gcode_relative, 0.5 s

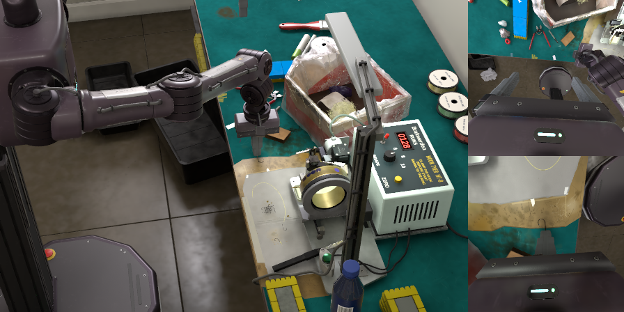R 569 18 15, 0 0 -100, -100 0 0, 0. L 558 201 373, 0 0 -100, 0 -100 0, 110. Camera 291 -1465 1454, 10 71 -70, 99 -16 -2

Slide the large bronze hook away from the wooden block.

T1 G91 G1 X-0.2 Y-0.6 Z16.4 A0.0 B0.0 C0.0 S2.1
T2 G91 G1 X-0.6 Y-0.3 Z0.4
